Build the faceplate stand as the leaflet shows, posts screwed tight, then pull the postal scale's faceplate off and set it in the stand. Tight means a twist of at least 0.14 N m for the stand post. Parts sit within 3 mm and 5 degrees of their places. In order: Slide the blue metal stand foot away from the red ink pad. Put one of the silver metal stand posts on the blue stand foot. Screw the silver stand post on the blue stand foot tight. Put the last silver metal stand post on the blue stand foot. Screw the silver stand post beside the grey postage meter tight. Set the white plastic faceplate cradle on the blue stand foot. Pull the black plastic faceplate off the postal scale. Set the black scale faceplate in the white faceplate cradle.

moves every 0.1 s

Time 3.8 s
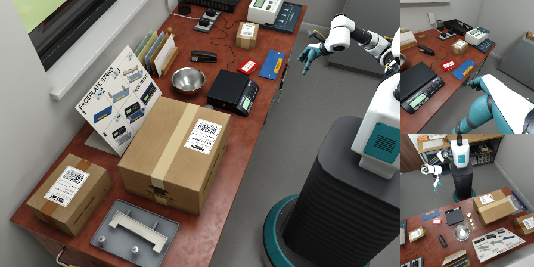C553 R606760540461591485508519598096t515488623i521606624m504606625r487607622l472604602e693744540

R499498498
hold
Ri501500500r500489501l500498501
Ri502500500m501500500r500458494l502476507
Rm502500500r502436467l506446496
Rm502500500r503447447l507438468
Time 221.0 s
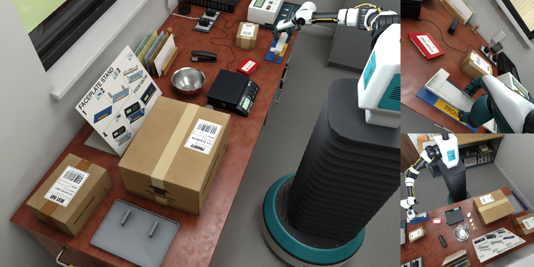C553 R606805644509599506408506539035t515521624i524571625m506571625r490543556l478542551e679727580

hold
hold
R500498498
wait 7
Rt501520496i500492499
Rt500510498i500496499m500494498
Rt500499500i499500500m500501500
Rt500498500i499502500m500502500
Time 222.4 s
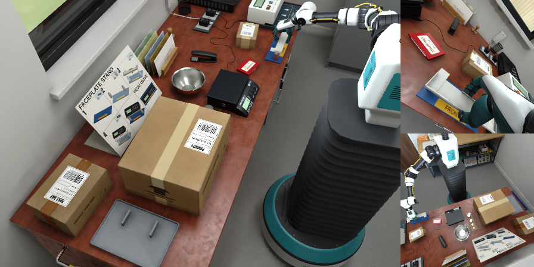C553 R607805644509599506408506538038t515519624i524572625m506572626r490543556l478542551e679727580

Rt500496500i500504500m500504500
R500498498t500489500i500512500m500512500r500499502l500499502
Rt500486500i500515500m500515500r500497504l501498503
Rt500490500i500511500m500512500r500498507l501498506
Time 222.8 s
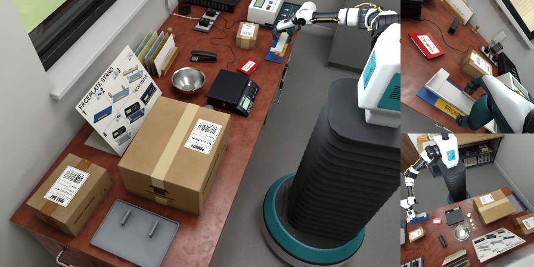C553 R607805644509599506408506538062t515508625i524585625m506585626r490541559l478540553e679727580

Rm500505500l500499503
Rr500500504
Rr500499503l500500502
R501491499r500500502
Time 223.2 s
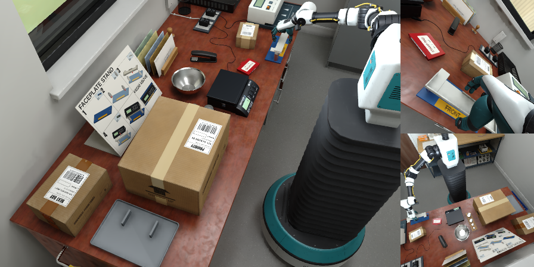C553 R607805644509599506408506538066t515506625i524587625m506587626r490540564l478540557e679727580

R501480500r500500502
R496471491500494499500l500500502
R488471475498487500500
R479478460495480501500
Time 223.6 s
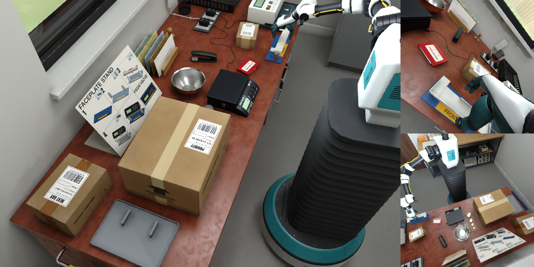C553 R605796640509599506405507531066t515506625i524587625m506587626r490540566l478540559e681713585

R474489451493476502500l501499501
R472496447493474505500
R471499447493475509500
R470499447492476512500
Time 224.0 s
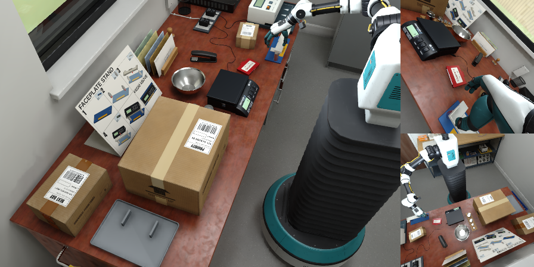C553 R594794621502600499400502497066t515506625i524587625m506587626r490540566l479539560e680713585

R469500448492477514500
R470500449492479516500
R469500450492481518500
R469500450492483520500
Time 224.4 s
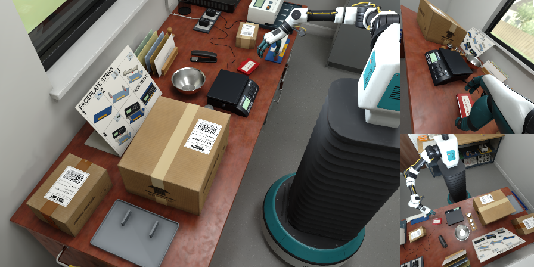C553 R579795597479597485409475466066t515506625i524587625m506587626r490540566l479539560e677726581

R468501450492484521500
R470501452492487522500
R470502453492489522500
R475501461493492519500
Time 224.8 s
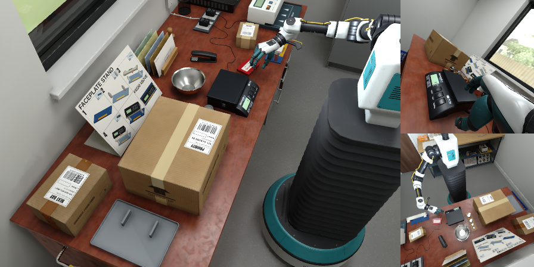C553 R565795578456584469428446456066t515506625i524587625m506587626r490540566l479539560e671741573

R481501471495494514500
R489500483497497508500
R496499492499499504500
hold
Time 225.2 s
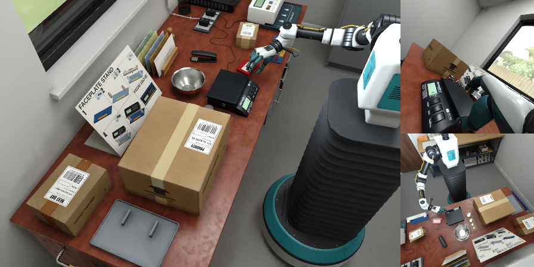C553 R561795572448578465436437455066t515506625i524587625m506587626r490540566l479539560e666747568

hold
hold
R496508501
R493517501500501500500
R491523500500502500500
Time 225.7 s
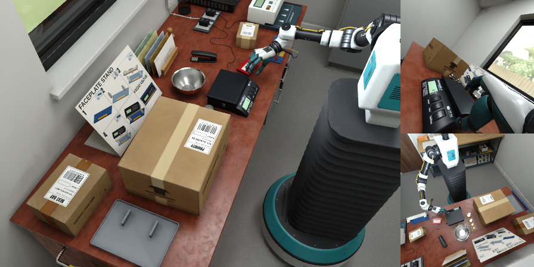C553 R560799572448578465436437456066t515506625i524587625m506587626r490540566l479539560e664749567

R493524499
R496523498500501499500
R498521497
R499516497
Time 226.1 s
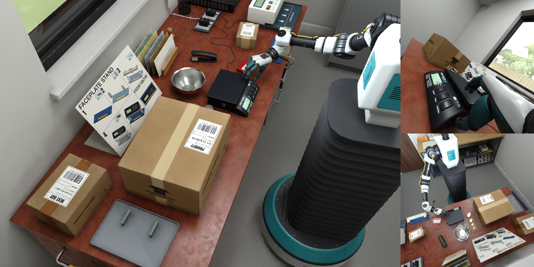C553 R558808572448578465435437457066t515506625i524587625m506587626r490540566l479539560e657753562

R500511497
R501507499
R501509499
Rm500497500
